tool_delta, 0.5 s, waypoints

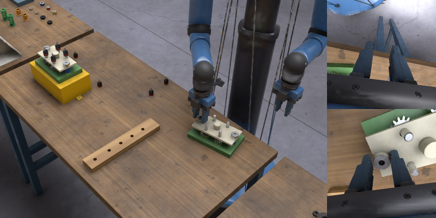R 144 1140 1177, 1 100 0, 72 -1 -69, 33. L 456 1096 1171, 0 100 0, 72 0 -69, 30. Base. Camera 1215, 0 68 73, 100 0 0

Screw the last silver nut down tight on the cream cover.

R500501499500501374500 L500500500500500500500 B500499500
